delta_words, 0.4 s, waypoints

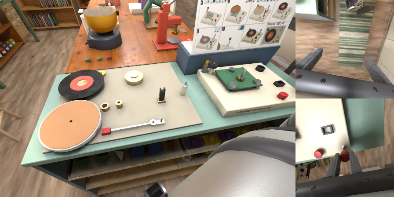R 545 303 327, 0 100 0, 98 0 19, 23. L -430 181 -52, 0 100 0, 3 0 -100, 110. Base. Head -32 48. Camera 391, 0 74 67, 100 0 0

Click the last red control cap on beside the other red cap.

R left 1 away 1 close 23 B500500500 E501500
